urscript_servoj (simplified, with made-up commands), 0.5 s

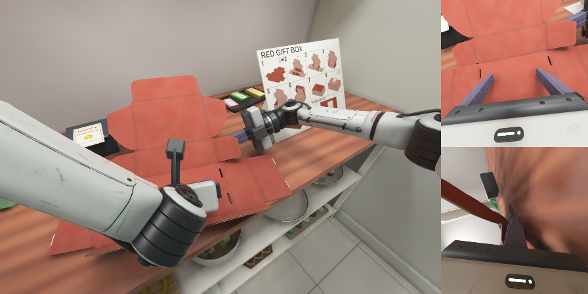R joints 82 47 -98 69 -16 63 -165, 554 -118 38, 2 94 -35, -38 -32 -87, 0. L joints 130 -4 -124 125 -117 65 -46, 441 -8 31, 72 -3 -70, -5 -100 0, 120. Torso joints 256. Base. Camera 151 -24 394, 74 -21 -64, -28 -96 0
right: servoj([1.4300, 0.8124, -1.7089, 1.1994, -0.2802, 1.1010, -2.8723])
right: rq_move(255)
left: servoj([2.2757, -0.0695, -2.1661, 2.1789, -2.0399, 1.1352, -0.7989])
left: rq_move(16)
set_torso([0.256])
set_base([0.000, 0.000, 0.0000])

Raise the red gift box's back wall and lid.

right: servoj([1.4334, 0.8063, -1.7039, 1.1901, -0.2724, 1.1116, -2.8696])
left: servoj([2.2280, -0.0884, -2.1960, 2.1690, -2.0728, 1.1226, -0.7709])
set_torso([0.255])
set_base([0.000, 0.000, -0.0004])
